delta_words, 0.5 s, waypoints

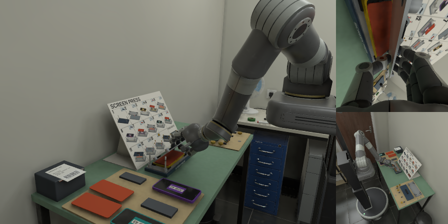R 61 389 979, -46 52 72, -52 -82 25, 0, tips 0 -12 176, 30 9 178, 0 9 177, -30 9 179. Base. Camera 481, 0 24 97, 100 -2 0

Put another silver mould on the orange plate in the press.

R right 5 up 18 near 7 tipaway 7 cw 2 tipleft 14t500520490i500490495m500491496r500488495 B500500500
